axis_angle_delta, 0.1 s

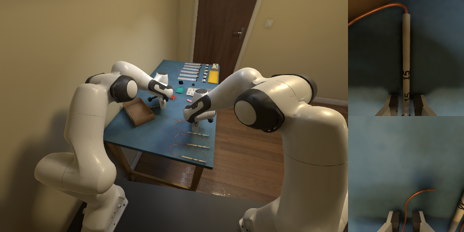R 577 -47 816, 0 0 -100, -100 9 0, 18. L 757 243 813, -3 8 -100, 93 36 0, 22. Camera -83 12 1519, 71 11 -69, 15 -99 0

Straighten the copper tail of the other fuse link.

right position: -0.1 0.0 -0.3; rotation: 0.71 -0.66 -0.27 0.2
left position: 0.0 0.0 -0.2; rotation: -0.27 -0.96 -0.03 0.1; gripper: 2.2
